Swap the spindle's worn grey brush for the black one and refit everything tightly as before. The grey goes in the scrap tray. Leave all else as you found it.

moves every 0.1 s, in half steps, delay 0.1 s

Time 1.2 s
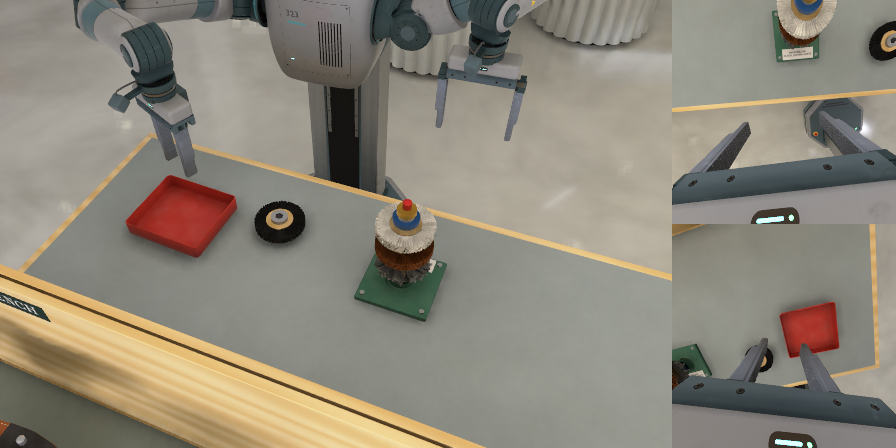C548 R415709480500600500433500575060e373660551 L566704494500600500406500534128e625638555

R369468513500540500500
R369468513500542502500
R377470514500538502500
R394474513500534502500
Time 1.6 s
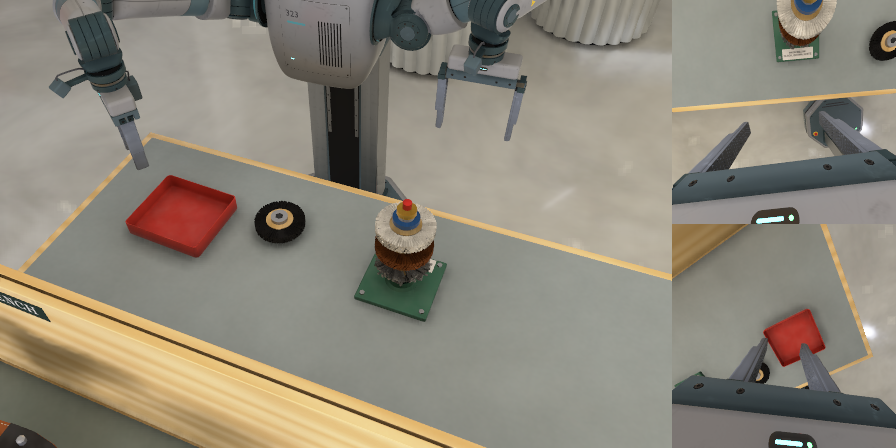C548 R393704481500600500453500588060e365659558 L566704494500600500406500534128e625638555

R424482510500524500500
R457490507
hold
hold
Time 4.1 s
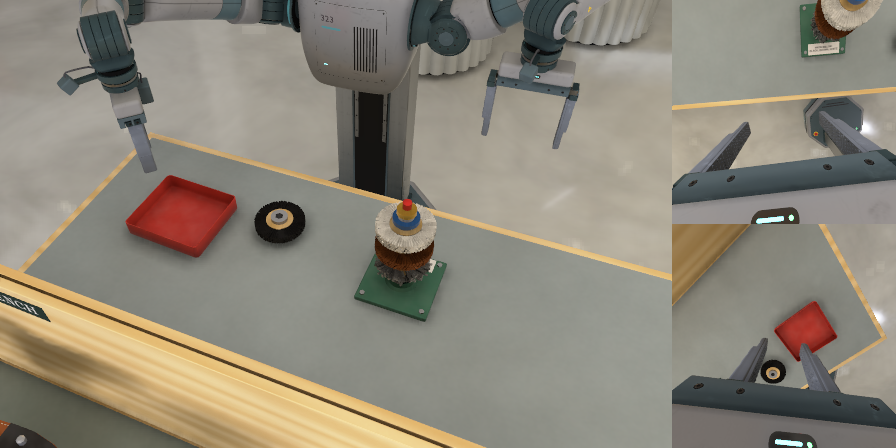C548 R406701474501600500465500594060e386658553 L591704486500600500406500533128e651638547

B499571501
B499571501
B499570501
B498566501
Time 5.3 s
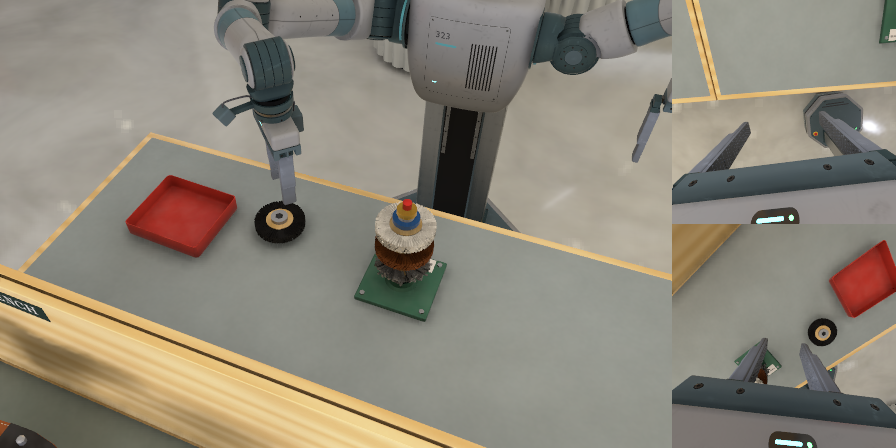C548 R472701451500600500464500593060e451658531 L657704464500600500406500533128e715638526

hold
hold
hold
hold
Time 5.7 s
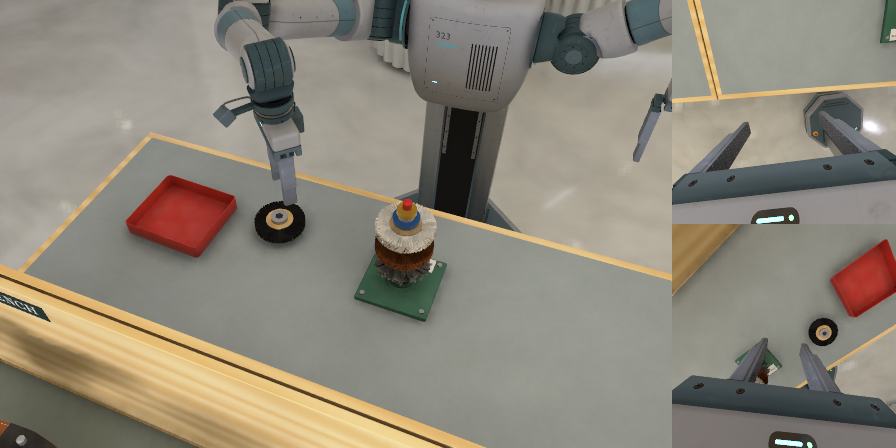C548 R472701452500600500464500593060e452658531 L657704464500600500406500533128e716638526

hold
hold
L497498504500500502500
L499500504499500504500
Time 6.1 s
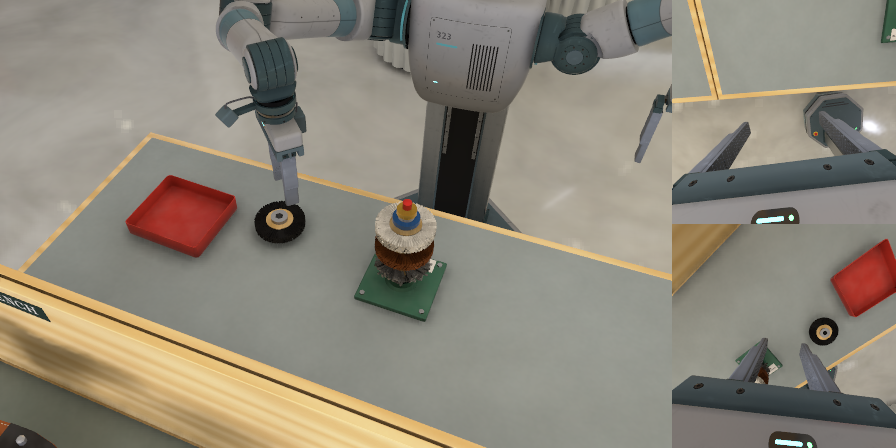C548 R473701451500600500464500593060e452658530 L658704464500600500406500533128e716638526

L501502506499500506500e507508505
L503502506497500508500e507508507
L503502506497500508500e513510512
R497498504 L501504506497500510500e517518510
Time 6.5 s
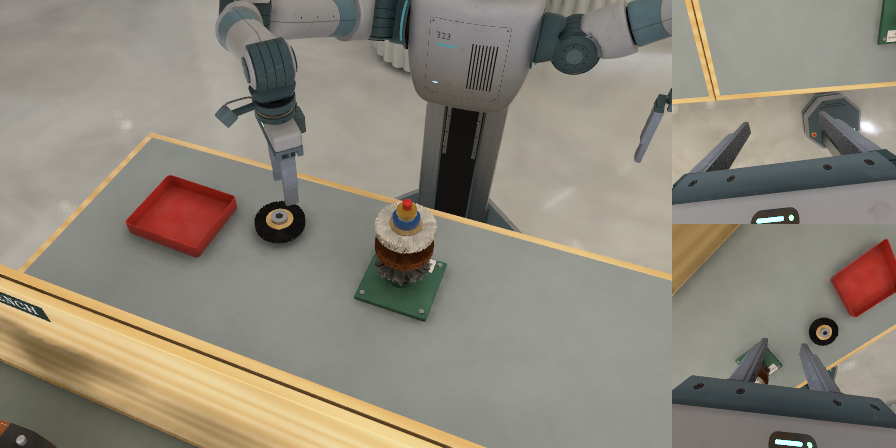C548 R473701451500600500464500593060e452658530 L658705464497600500406497533128e718640527

L501506506496500512500
L499508506496502514500e522528513
L499508506496502516500e524530515
L497510508498502518500e524532515
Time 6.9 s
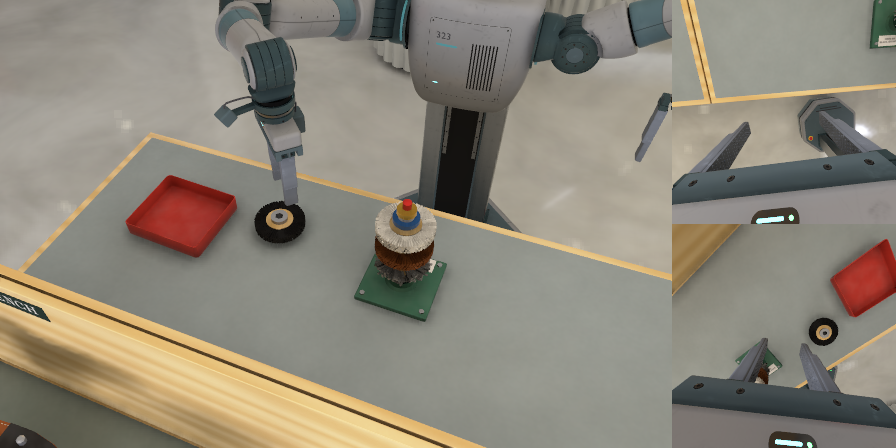C548 R472701451500600500464500593060e452658530 L658706465491600498406492533128e722644530

L493510507497502520500e528540514
L489512507495504522500e528544514
L485512506495506524500e530550514
L481514507493506525500e529554512
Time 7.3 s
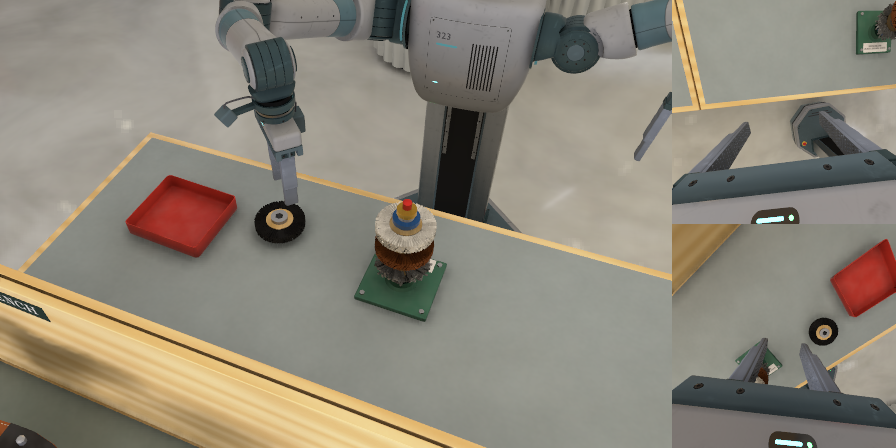C548 R473701451500600500464500593060e452658530 L657708465480598496408482535128e726650533

L477514505492506525500e529558510
L471514504492508527500e525560506
L465512503492510527500
L457510504492512529500
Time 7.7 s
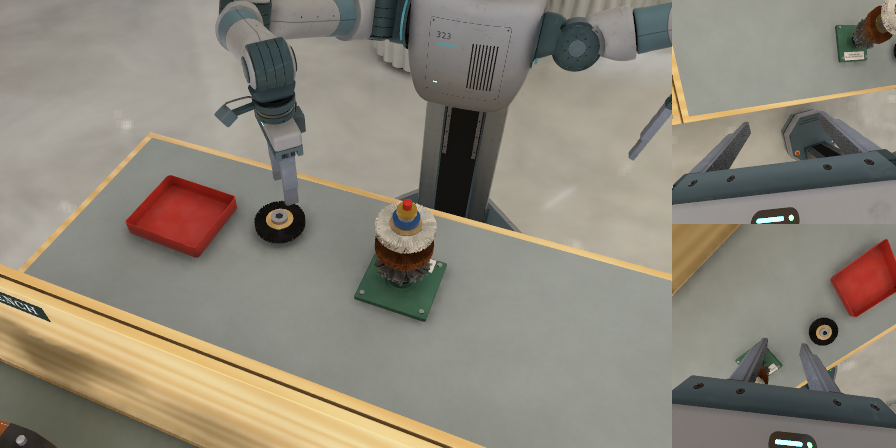C548 R473701451500600500464500593060e452658530 L654711466465594493413471539128e731660535

L451508503492512529500
L445506503492514529500e517576482
L441504502492516529500e511576475
L437502503492516529500e508582469
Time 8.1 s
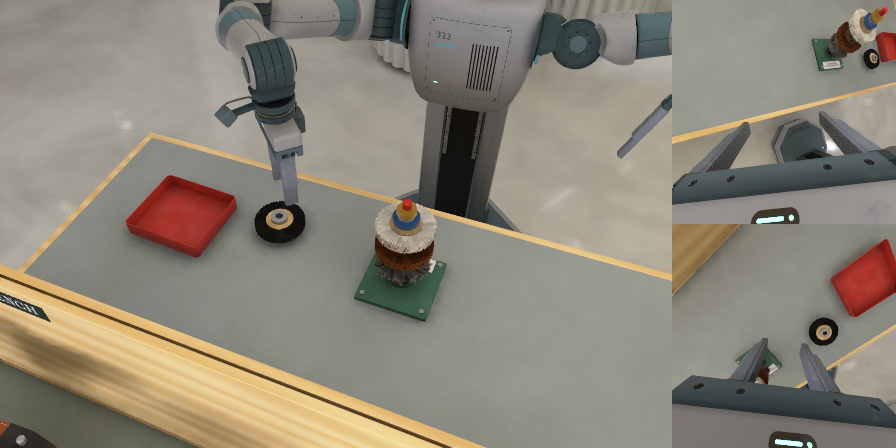C548 R473701451500600500464500593060e452658530 L647713466450586492422458546128e735671535

L433498501492516529500e503582462
L432496499492516527500e498578455
L430496496492518525500e491576444
L430496494495518522500e484574437
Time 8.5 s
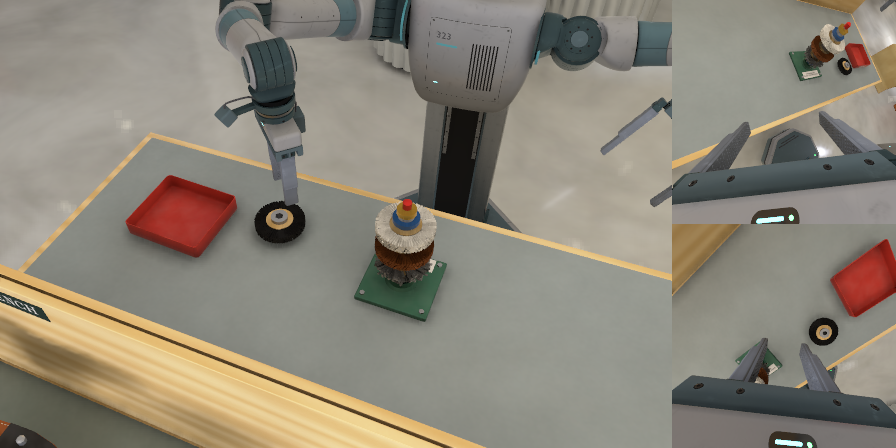C548 R473701451500600500464500593060e452658530 L636713466435576494434449555128e736684530

L431496490497518520500e476570428
Re503504496 L431498487500516516500e468562421
L432500483502516512500e463554414
L430500482503516506500e454544409
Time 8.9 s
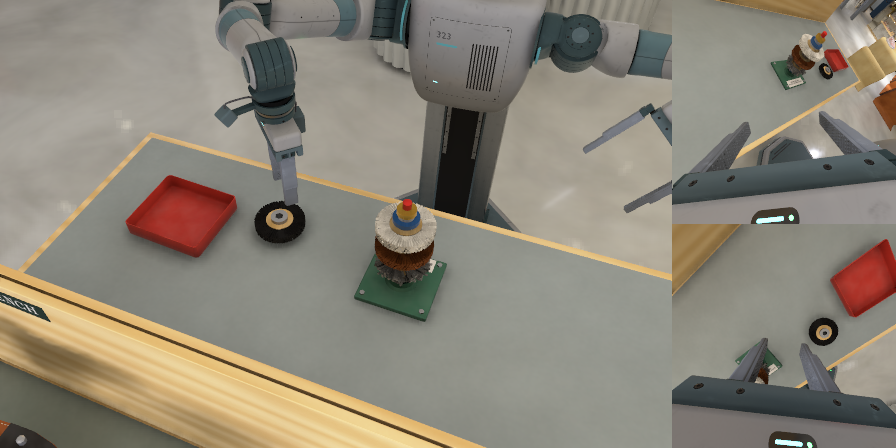C548 R472701451500600500464500593060e452658531 L625713464427568500447443562128e733695519

L428500482502516502500e447534404
L428498482502516498500e442522405
L428498484501516494500e438510407
L429494484501516490500e428496403
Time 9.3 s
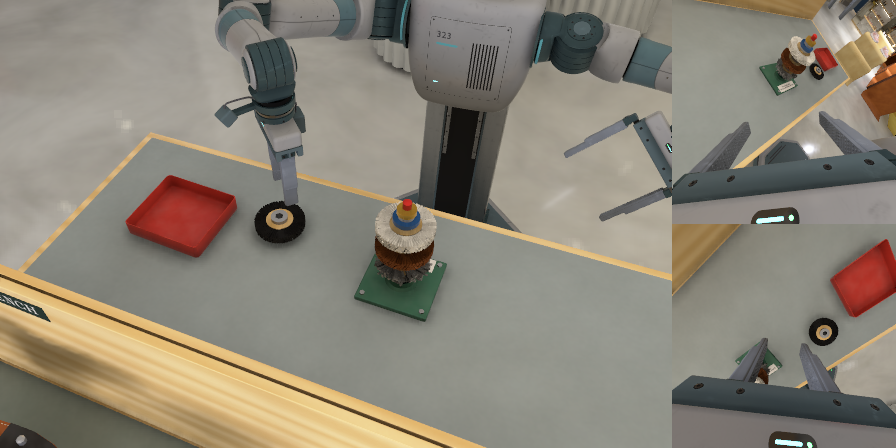C548 R472702451500600500464500593060e452658530 L614713460425566508454440566128e725701505

L431494487502516486500e430482410
L435494487500514484500e429472416
Re503504494 L441494488501512480500e428464423
L449494487499510478500e429456432
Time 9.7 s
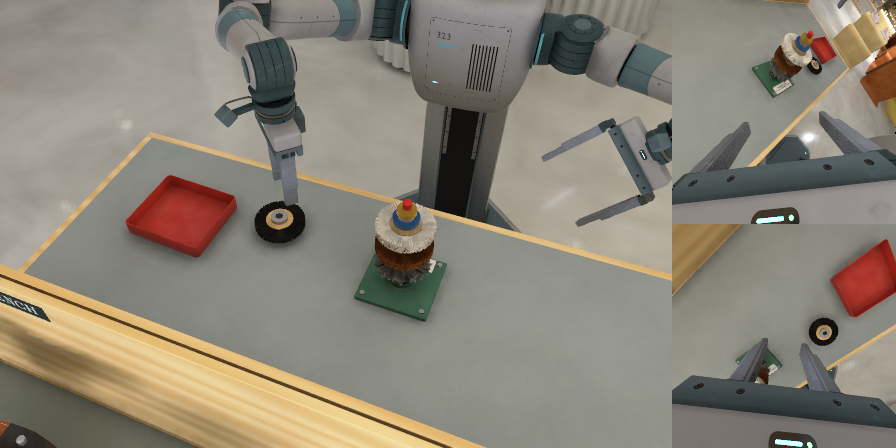C548 R472701451500600500464500593060e452658531 L602713457431570515457442569128e714699490

L457492486500508474500e430448438
L466492483500504472500e433442446
L474490482498502469500e432434452
L480488481498500467500e433432459
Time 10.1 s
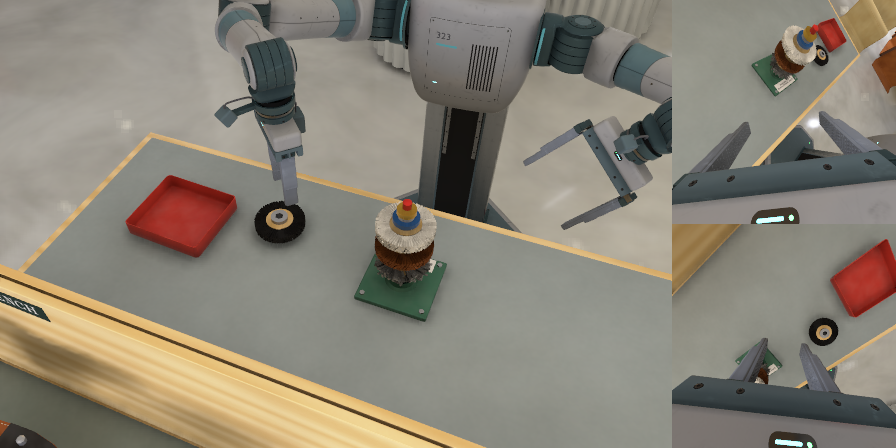C548 R472701451500600500464500593060e452658530 L595712455442579519453448572128e703691480

L486484482496498467500e434430465
L493480481494496467500e437428471
L497478479492494467500e440428478
L501476478492492467500e444426484
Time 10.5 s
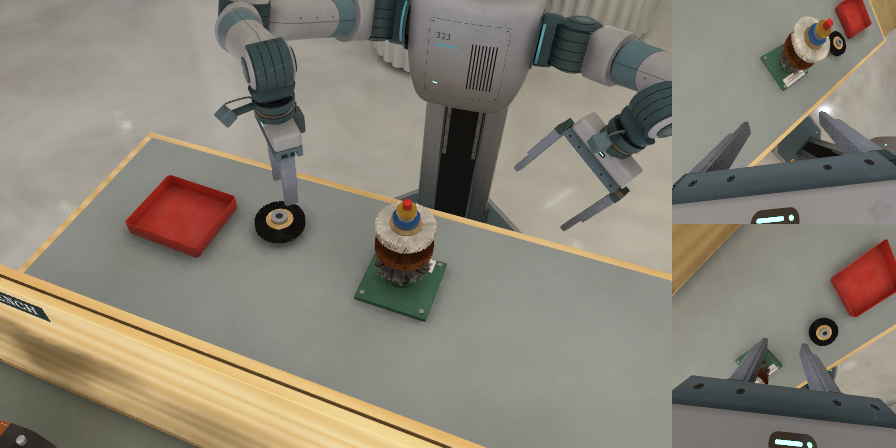C548 R472701451500600500464500593060e452658530 L592710451458589518444459572128e693680474

L505474480492490469500e445428488
L507470481492490471500e452430495
L510468483492490473500e454434498
L510466483491490475500e458440500
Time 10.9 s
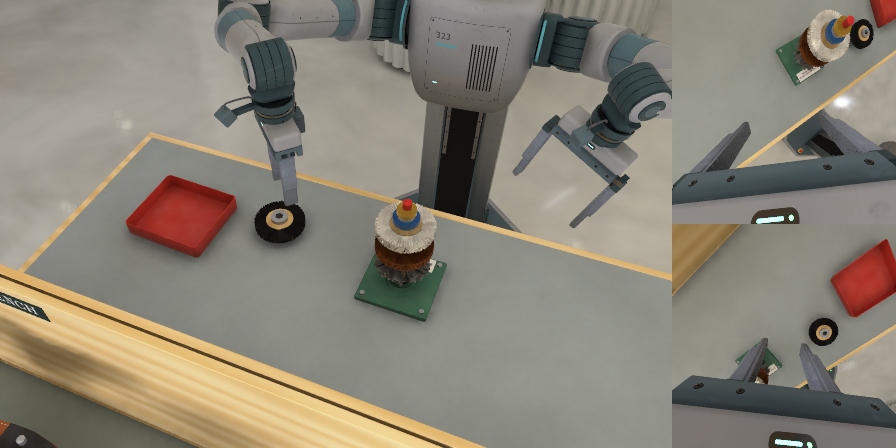C548 R472701451500600500464500593060e452658531 L593706447474596513434473570128e684668472

L512468486491490477500e461444503
L512468486491490479500e463448505
L512470487491490481500e467452506
L514470490492492483500e473456508
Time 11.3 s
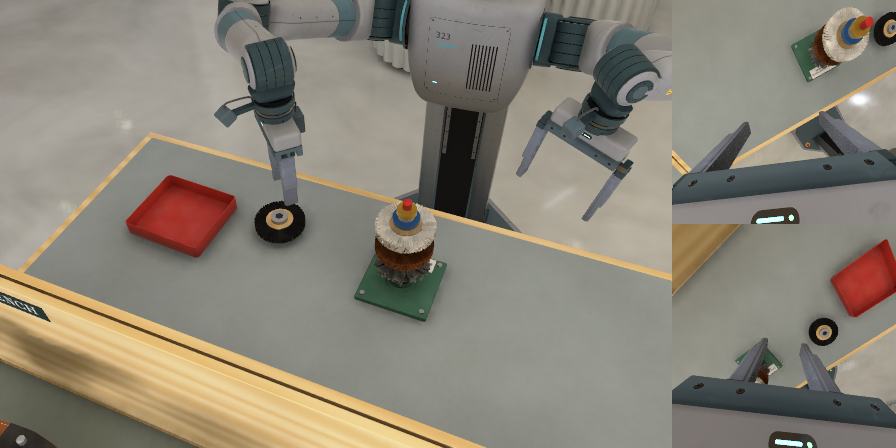C548 R472701451500600500464500593060e452658531 L594701444487599507427486567128e678658473

L511472491492492485500e473462506
L511476493494492487500e477470505
L509480495495494489500e479476503
L506484497495496491500
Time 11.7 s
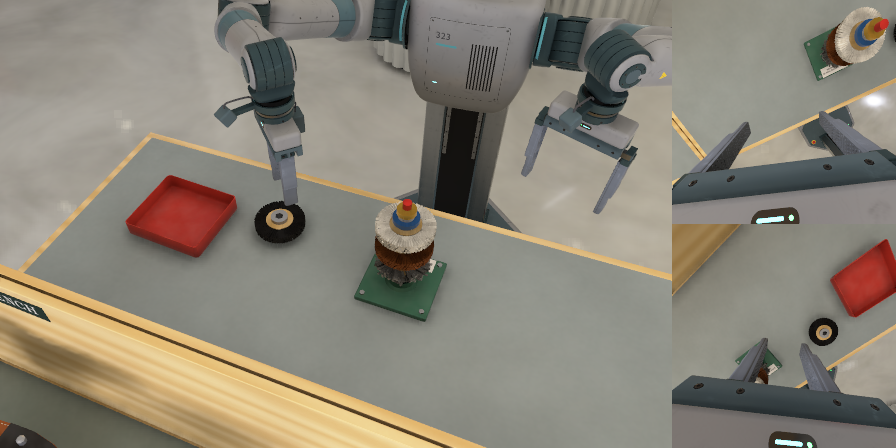C548 R472701451500600500464500593060e452658531 L596697442496600502423495564128e675651474

L506488499
L504490501497498495500
hold
hold
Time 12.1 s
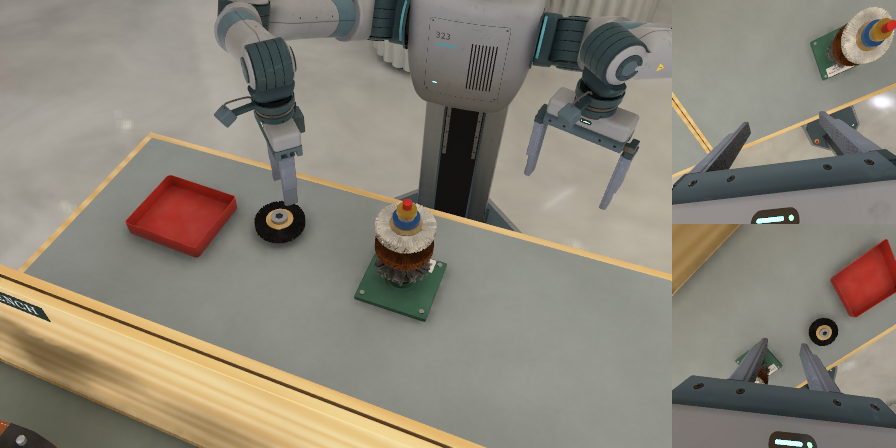C548 R472701451500600500464500593060e452658531 L597695441500600500422500562128e673648475

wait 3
L499498504
L499498506
hold
hold
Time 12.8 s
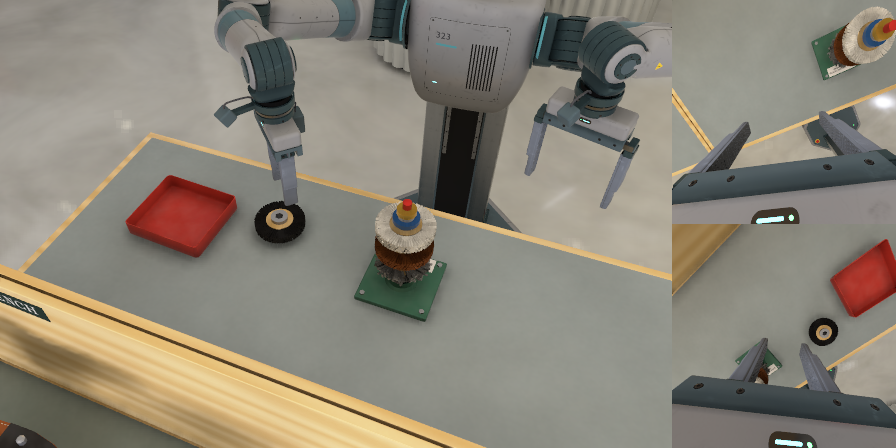C548 R472701451500600500464500593060e452658531 L597695442500600500422500562128e673648475

hold
R493502507500504500500 L465502507
R486506510500514500500 L426508510
R486508510500552500500 L385514514e405486475
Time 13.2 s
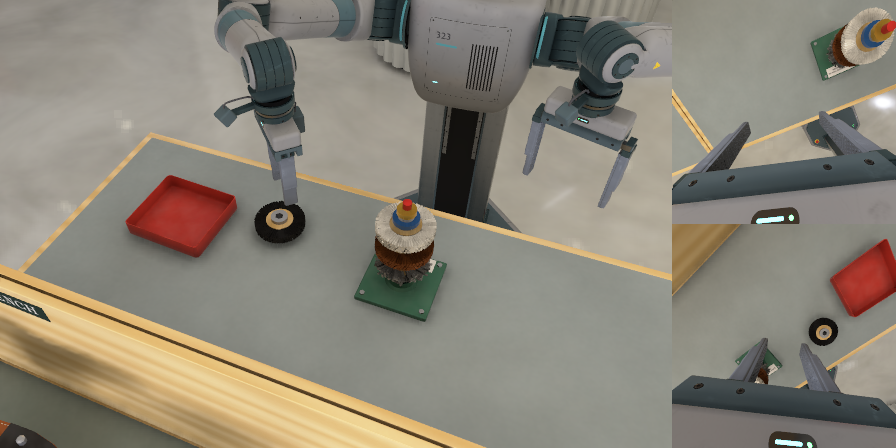C548 R472701452500600500465500594060e451658531 L595695442500600500421500562128e672648475

R489506509500594500500 L365518516500500500460e386486474
R495500505500626500500 L356518519500500502460e378488475
R501496504500640500500 L356518519502500502460e372494478
R502496502500644502500 L358516519502500502460e367498482
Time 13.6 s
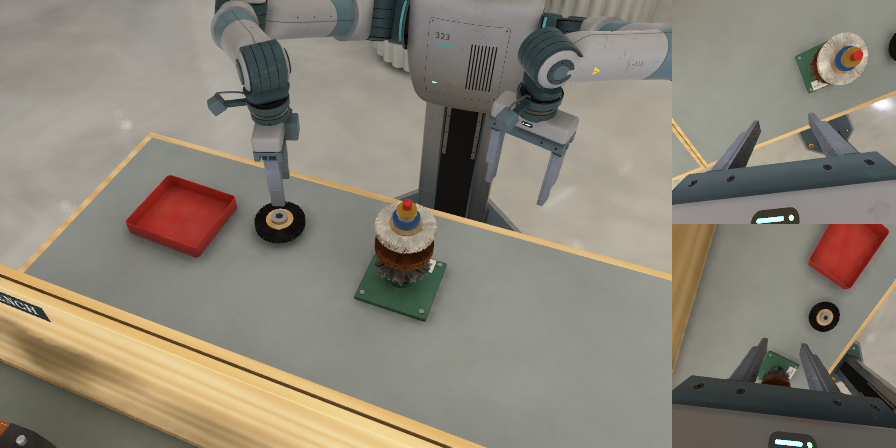C548 R470703453500600500516500599060e450658532 L573698444500600500422500562088e656645471

R504498503500644500500 L356514519500500502460e364500489
R502498502500644500500 L356510519500500502490e361502497
R502498502500646500500e510480501 L356506519e358504503
R502496502500646500500 L364504518e363508509
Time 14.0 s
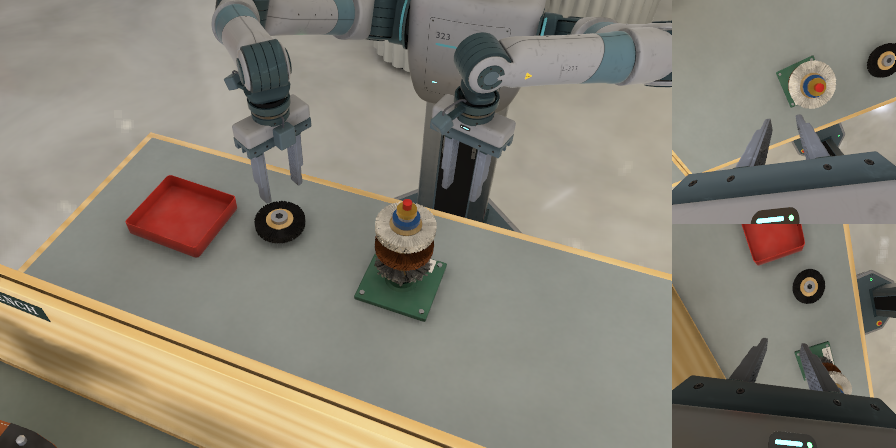C548 R470703452500600500583499556060e451655533 L550700447500600501421499562045e634644469

R502496502500646502500 L379502516e375510513
R502498502500646502500 L420502511
R502498502500638502500 L459500506
R504498503500600500500
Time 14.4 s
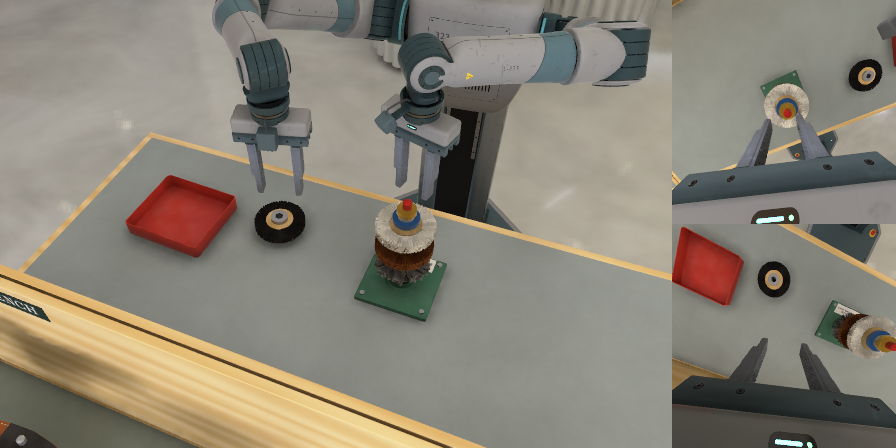C548 R470703453500600500597500476060e452651534 L531701449500600501421499562045e613645471

L502498502
hold
hold
hold
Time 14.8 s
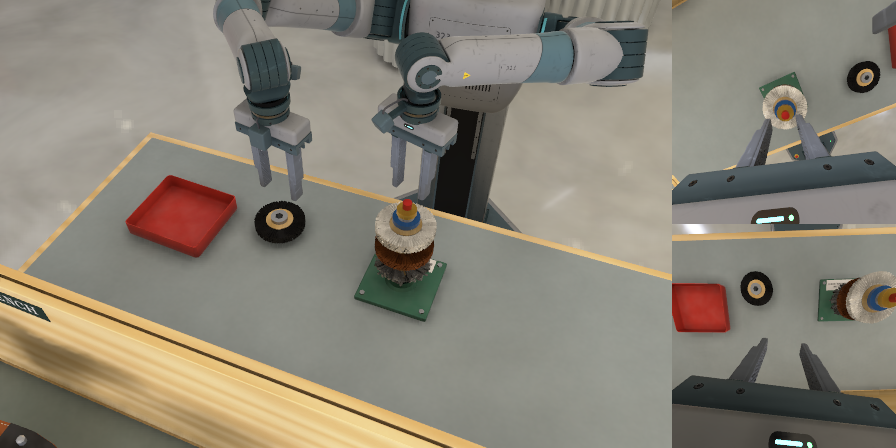C548 R470702453500600500584500445060e452650535 L530701449500600501421499562045e612645472

hold
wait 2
R506496501 L506498501
hold
hold
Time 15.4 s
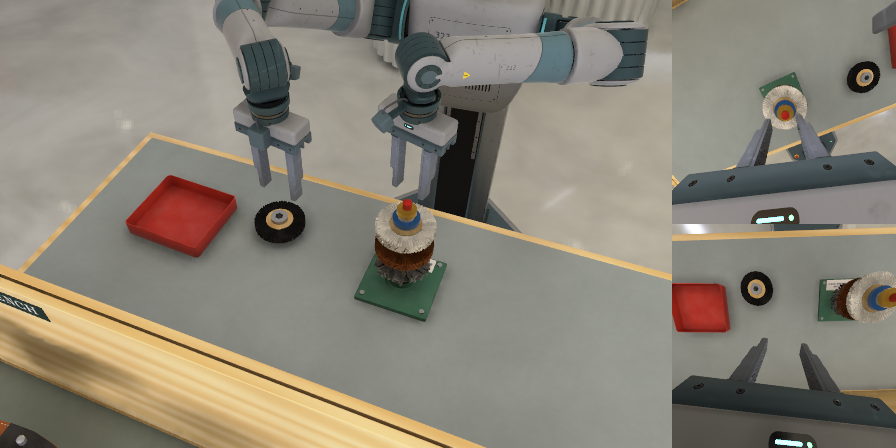C548 R470702453500600500584500445060e452650535 L530701449500600501421499562045e612645472

R504498503
hold
hold
hold
R502498502500538500500 L499514504
